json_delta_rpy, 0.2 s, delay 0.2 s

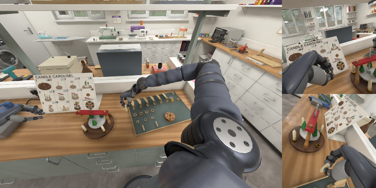R 511 -265 119, -7 16 -99, 88 47 1, 7, tips 15 36 124, 23 58 125, 6 56 125, -10 42 57, -22 41 52. L 685 152 211, -9 -62 -78, -69 60 -40, 5, tips 15 -37 125, 21 -57 126, 4 -57 126, -12 -57 122, -28 -60 109. Base. Head -41 43. Camera 113 -55 637, 55 -48 -68, -66 -75 0

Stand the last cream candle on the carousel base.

{"right": {"position": {"x": 23.4, "y": 37.0, "z": 1.1}, "rotation": {"roll": 0.1, "pitch": 0.0, "yaw": -0.7}, "grip": 0.00, "index": {"index_x": -0.5, "index_y": -0.7, "index_z": -0.9}}}
